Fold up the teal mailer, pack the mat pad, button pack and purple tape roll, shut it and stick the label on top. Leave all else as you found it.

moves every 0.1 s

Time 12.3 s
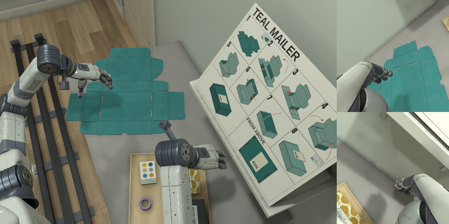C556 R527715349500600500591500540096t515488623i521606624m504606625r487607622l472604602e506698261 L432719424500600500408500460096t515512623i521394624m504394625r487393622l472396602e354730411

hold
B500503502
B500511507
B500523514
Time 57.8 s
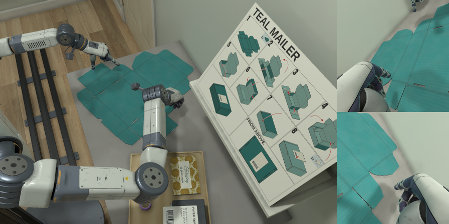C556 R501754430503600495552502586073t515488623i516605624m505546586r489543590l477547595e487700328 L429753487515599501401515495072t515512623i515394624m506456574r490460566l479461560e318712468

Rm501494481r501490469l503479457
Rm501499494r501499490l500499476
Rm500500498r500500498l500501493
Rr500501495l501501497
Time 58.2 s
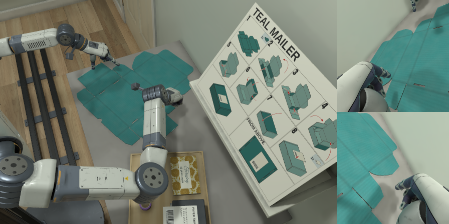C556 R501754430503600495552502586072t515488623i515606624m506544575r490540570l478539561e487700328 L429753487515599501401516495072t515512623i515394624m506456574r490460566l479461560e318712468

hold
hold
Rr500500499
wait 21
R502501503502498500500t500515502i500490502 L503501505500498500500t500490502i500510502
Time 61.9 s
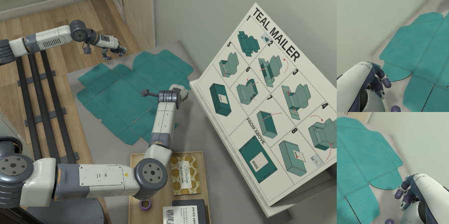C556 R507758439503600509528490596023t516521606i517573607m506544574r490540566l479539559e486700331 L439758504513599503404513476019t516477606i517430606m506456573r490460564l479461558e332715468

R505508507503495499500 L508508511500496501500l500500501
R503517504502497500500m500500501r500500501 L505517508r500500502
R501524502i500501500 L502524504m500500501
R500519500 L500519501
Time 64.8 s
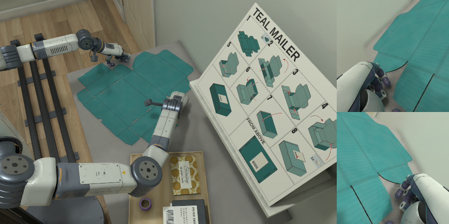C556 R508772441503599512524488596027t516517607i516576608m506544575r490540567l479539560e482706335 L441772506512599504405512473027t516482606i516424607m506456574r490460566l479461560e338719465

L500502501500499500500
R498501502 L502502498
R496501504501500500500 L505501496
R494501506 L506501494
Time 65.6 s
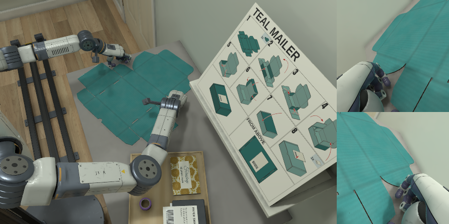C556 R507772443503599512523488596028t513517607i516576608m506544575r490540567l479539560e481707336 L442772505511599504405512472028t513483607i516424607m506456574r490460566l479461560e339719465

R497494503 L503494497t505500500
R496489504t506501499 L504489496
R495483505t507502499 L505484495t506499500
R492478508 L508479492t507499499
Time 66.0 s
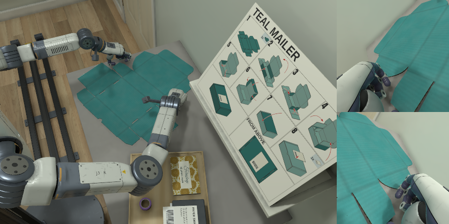C556 R507768443503599512523488597028t513517607i516576608m506544575r490540567l479539560e482705335 L443768504512599504405512472029t512483607i516424607m506456574r490460566l479461560e338718465

R488476511t508502499 L511476489
R484476516 L516475485t509498499
R480479519 L520479482
R476485523t508501499 L524485478t509499499
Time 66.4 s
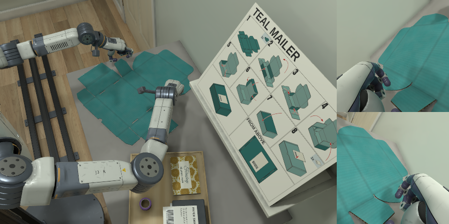C556 R502757447503599512523487596026t516519606i516576608m506544575r490540567l479539560e483702337 L447757500512599504405513472026t516481606i516424607m506456574r490460566l479461560e341716467

R475492524 L526492477
R475500525t505498500 L526500476t505502500
R476505524t502497501e491502521 L525505476t502503501
R478512521t501496501e490504519 L521512479
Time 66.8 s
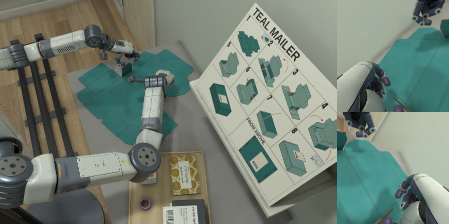C556 R492754457503599512523488596025t522520605i516576608m506544575r490540567l479539560e481702346 L457754490512599503405512472025t522480605i516424607m506456574r490460566l479461560e349718465

R482517517t500495501 L518517483t500504501
R488522511t499497501 L512522489t499502501
R494525506t498498500 L506525493t498502501
R498525502t497499500 L502525498t497501500
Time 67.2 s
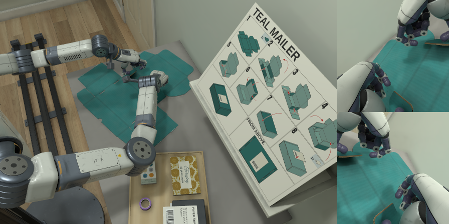C556 R487763462503599512523488596029t521516607i516576608m506544575r490540567l479539560e476706351 L462763486512599503405512472029t521484607i516424607m506456574r490460566l479461560e353721461

R499521501t496500500 L501521499t497500500
R500514500t496500500 L500514500t496499500
R501505499t497500500 L499505501t496499500
R505485495t498500499 L495484505t496499500
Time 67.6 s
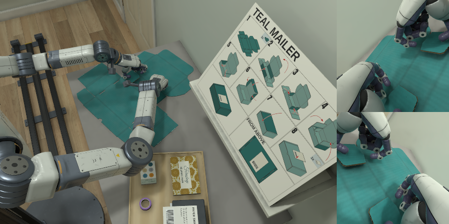C556 R486769462503599512523488596029t516516607i516576608m506544575r490540567l479539560e474708352 L462769485512599503405513472028t517483607i516424607m506456574r490460566l479461560e353723459

R511467489 L489466511
R521461481t499501499 L481461520
R527469474t500501500e521482473 L473470526t501500499
R533480469t501500500 L467481531
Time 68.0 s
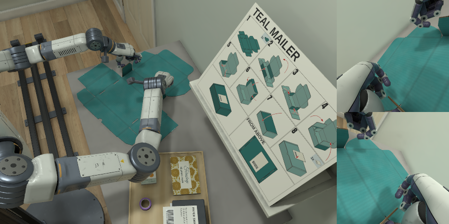C556 R494756455503599512524487596027t515518606i516576608m506544575r490540567l479539560e481703344 L455756492512599503405513472028t515483607i516424607m506456574r490460566l479461560e347718465

R534488466 L465488533t501500500
R526495464 L463495524e468489510
R513499462 L462499512
R492503461 L461503490
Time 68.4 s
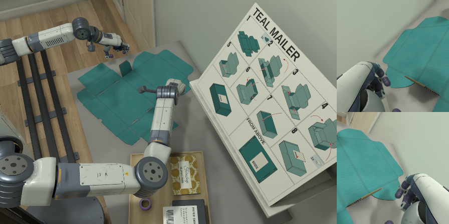C556 R504753441503599512523487596028t516517606i516576608m506544575r490540567l479539560e486700330 L440753502512599503405513472028t516483607i516424607m506456574r490460566l479461560e333714469

R474506459 L460505473
R464507459 L460506463
R463507459 L461507461
R462508459 L461508460
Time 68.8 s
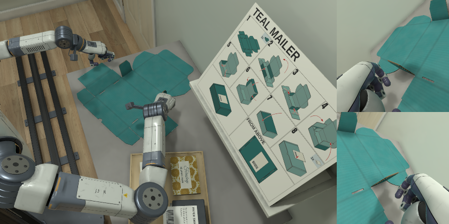C556 R492755424503599513524487596028t516517606i516576608m506544575r490540567l479539560e486702312 L424755489513599504405513472028t516483607i516424607m506456574r490460566l479461560e314714466

R461508459e495501461 L461508460
R463509461 L462509461
R466512464 L465512464
R474520474 L475520474
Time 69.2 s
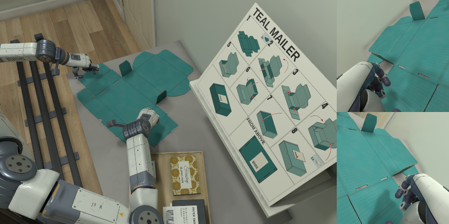C556 R477759408503599513524487596028t516517606i516576608m506544575r490540567l479539560e483704297 L409759473513599504405513472028t516483607i516424607m506456574r490460566l479461560e297711461

R483526484 L485526483
R493521493 L493520492
L498510498
hold
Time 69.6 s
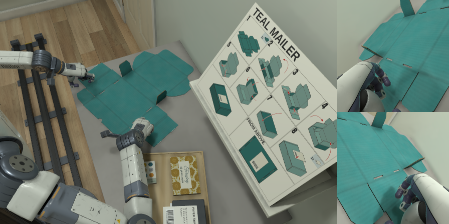C556 R473766403503599512524487596028t516517606i516576608m506544575r490540567l479539560e480707293 L405766469512599503405513472028t516483607i516424607m506456574r490460566l479461560e293712457

L500500500
hold
R500503501 L500503500
R499509501 L501509500
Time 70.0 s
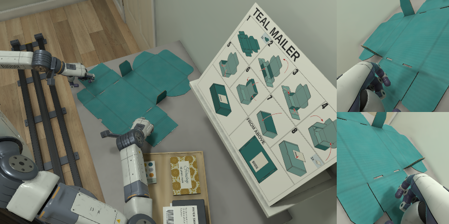C556 R473766403503599512523487596028t516517606i516576608m506544575r490540567l479539560e480707293 L404766469512599503405513472028t516483607i516424607m506456574r490460566l479461560e293712457

R499514501 L500514499
R499515500 L500516499
R498512501499500500500 L501513499
R496506503 L504506497
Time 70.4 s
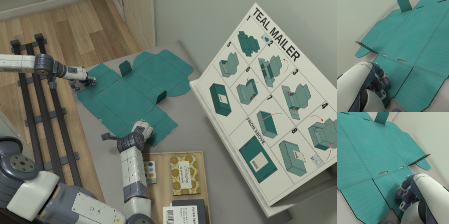C556 R472772404503599512523488596028t516517606i516576608m506544575r490540567l479539560e479709294 L405772468512599503405513472028t516483607i516424607m506456574r490460566l479461560e294715456

R496501506 L505502495
R495501506 L506502494t501500500
R496500505 L505501495
R496499504 L504500496
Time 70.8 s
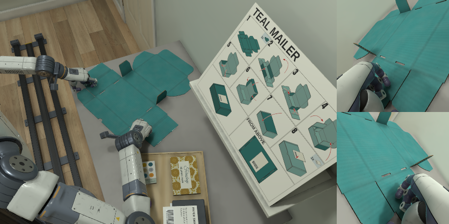C556 R471772405503599511523489597028t513517607i516576608m506544575r490540567l479539560e479711296 L406772467512599504405512472028t512483607i516424607m506456574r490460566l479461560e295717455

R497497503t504501500 L503498497t505499499
R497495503t506501500 L503496497t506499499
R497491503t507502499 L503491497t507499499
R496486504 L504486496t507499499
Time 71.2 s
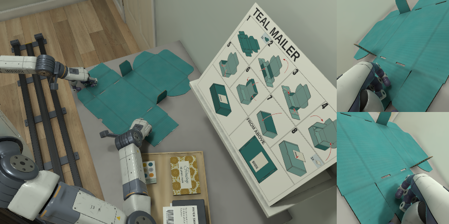C556 R471770405503599511523489597029t512516607i516576608m506544575r490540567l479539560e479710296 L406770467512599504405512472028t513483607i516424607m506456574r490460566l479461560e295716456

R493481506t508502499 L506481493t508498499
R490477509t509502499 L509478491
R486476513t509502499 L513476487t509498499
R482477517t510502499 L517477483t510499499
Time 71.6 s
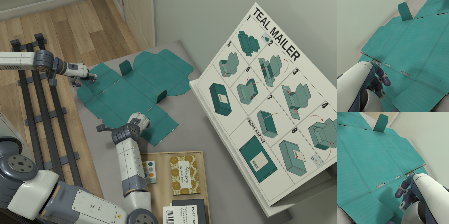C556 R469761407504599511523489597028t513517607i516576608m506544575r490540567l479539560e481708298 L408761465512599504405512473027t513482606i516424607m506456574r490460566l479461560e297715457

R478481521e502505524 L522481479t510499499
R475488524t510501499e500509528 L525488477t509500499
R475496525 L526496476t507502500
R475502524500501500500t504498500 L525502476t504503501
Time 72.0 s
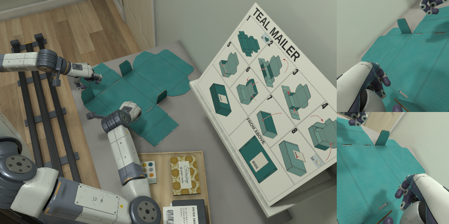C556 R460754416503599511523488597023t522521605i516576608m506544575r490540567l479539560e481711308 L417754457512599503405513472024t521479605i516424607m506456574r490460566l479461560e307721457

R476508522t502496501 L523508477t502504501
R479514519t501495501 L520514479t501505501
R484519514t500496501 L515518485t500503501
R491524508t499497501 L508523491t499503501
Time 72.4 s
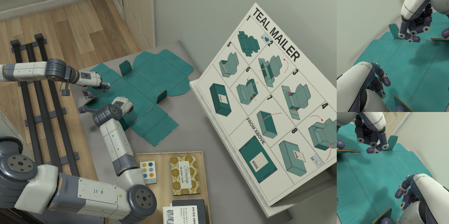C556 R451759424503599511523489597028t523517606i516576608m506544575r490540567l479539560e477717318 L426759449512599503405512472028t523483606i516424607m506456574r490460566l479461560e316729452

R496525504t497498501 L503525496t498502500
R498523501t496499500 L502523498t497501500
R500517500t495500500 L501518499t496500500
R501511500t495500500 L500511500t495499500
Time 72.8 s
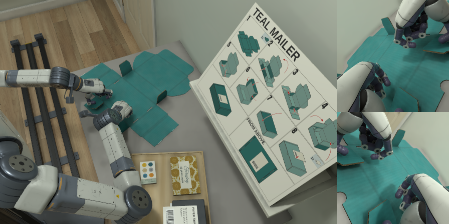C556 R450768425503599511524488596029t519516607i516576608m506544575r490540567l479539560e474721318 L427768448512599503405512472029t520484607i516424607m506456574r490460566l479461560e315732448

R503496498t495501499e505495498 L497495503t495499499
R507475494e512486495 L492474508t496499499
R514464487t498501499e516479487 L484463516t497499499
R521465479 L475465524t499500500
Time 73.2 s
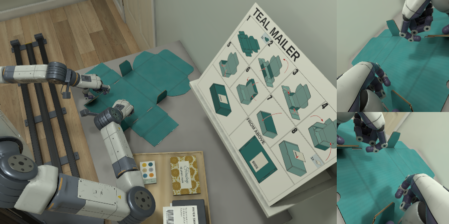C556 R453761422503599512524488596028t514517606i516576608m506544575r490540567l479539560e477717315 L423760451512599503405513472028t515483606i516424607m506456574r490460566l479461560e313728452

R525473482500498500500t501500500 L469474530t501500500
R525477497500494500500t502500500 L466481533t502500500
R519483516499490500500 L470490538500502500500
R512488532498487500500 L478500543500505501500
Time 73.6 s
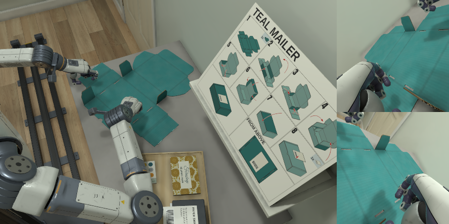C556 R463751420503599512516488598027t516518606i516576608m506544575r490540567l479539560e483708311 L411752464512599503405513473028t516483606i516424607m506456574r490460566l479461560e299714459

R501497542497484500500 L490508549500509501500
R491507545496483500500 L500513553500512500500
R485514545495482500500 L505516554500513499500
R482516545495482500500 L506518552500513499500
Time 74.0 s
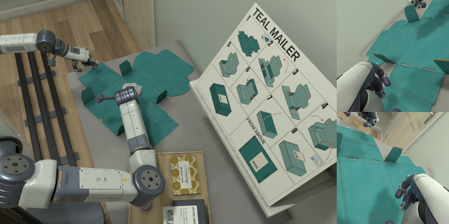C556 R460753437500600506493494600027t516518606i516576608m506544575r490540567l479539560e484705331 L409757485512599502402512488028t516483606i516424607m506456574r490460566l479461560e299705466

R483517541495484500500 L504522541500510500500
R485520535496486499500 L501529526500506500500
R490525524498490499500 L498526512500503500500
R494530511499495500500e489507515 L498514503
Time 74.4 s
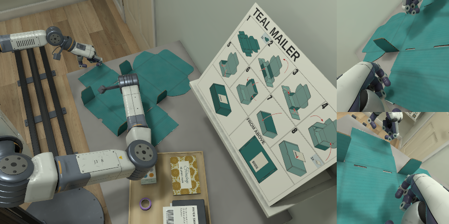C556 R454761452500600500473500596027t516518606i516576608m506544575r490540567l479539560e477705349 L409767497512599500401512498028t516483606i516424607m506456574r490460566l479461560e306709466

R498527502
R500514499 L500500499
hold
hold
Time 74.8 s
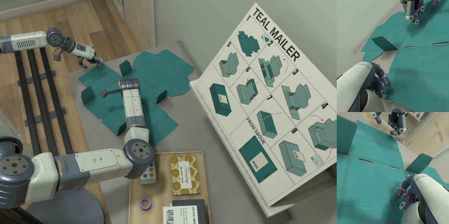C556 R454768452500600500472500596027t516518606i516576608m506544575r490540567l479539560e476707350 L409768497512599500401512498028t516483606i516424607m506456574r490460566l479461560e306709466

hold
R501507501 L501504500
R501514501 L502509500
R501518501 L502512500
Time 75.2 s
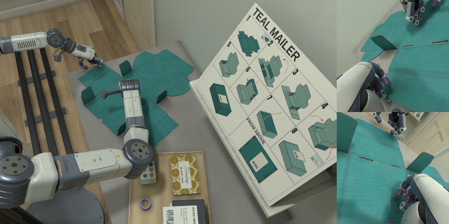C556 R454771452500600500472500596027t516518606i516576608m506544575r490540567l479539560e475708350 L410769497512599500401512498028t516483606i516424607m506456574r490460566l479461560e307710466

R501517501 L502511500
R501512500 L503507498
L505504496
R501512500i500501501 L507502497
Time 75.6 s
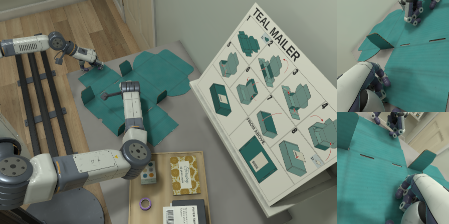C556 R454772453500600500472500596027t516518606i516575607m506544575r490540567l479539560e474709351 L411772496513599500401513498028t516483606i516424607m506456574r490460566l479461560e308712465

L507501497
Rt500499501 L506501497
Ri499502502 L506500498
L505498499t503498499
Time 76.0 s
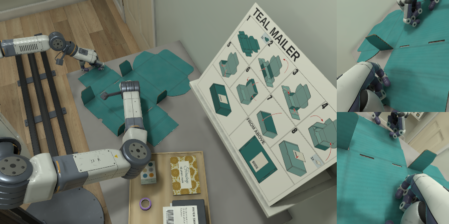C556 R454772453500600500472500596027t516518606i516575607m506544575r490540567l479539560e474709351 L411772495512599500401512498029t513484607i516424607m506456574r490460566l479461560e308712465

Ri499503502 L505495499t504498499
L506490499t505497499
L507486497
Ri499504502 L509485495t505496498
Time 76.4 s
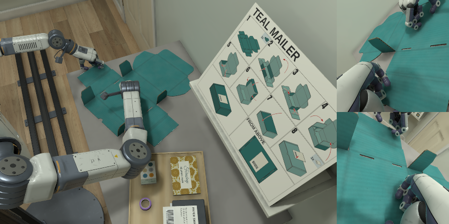C556 R454772453500600500472500596027t516517607i516575607m506544575r490540567l479539560e474709351 L411768495512599501401512498029t514484608i516424607m506456574r490460566l479461560e308711466

Rt499500500 L510486494t506496498
L513487492
Ri499505502 L516487489t506496498
L520487485t506496498
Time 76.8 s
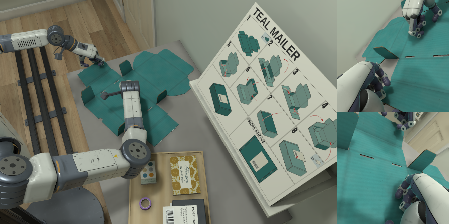C556 R454772453501600500472500596027t516517606i516575607m506544575r490540567l479539560e474709351 L414761493512599501401512498028t515483607i516424607m506456574r490460566l479461560e308709467

L523489481
Ri499505502 L525495479499499500500t505497498
L525500480
L523505482t501501500
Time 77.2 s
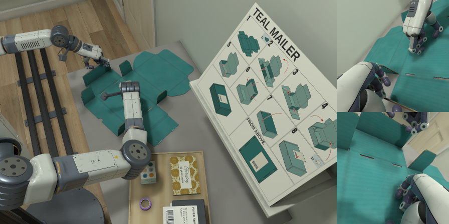C556 R454772453500600501472499596027t516518606i516576607m506544575r490540567l479539560e474709351 L422756485512599500401512498024t520478605i516424607m506456574r490460566l479461560e313711468

Rt500499501i499505503 L521508484t500502501
L515507489t499503501
L507504496t498503501
L497491506t498503501
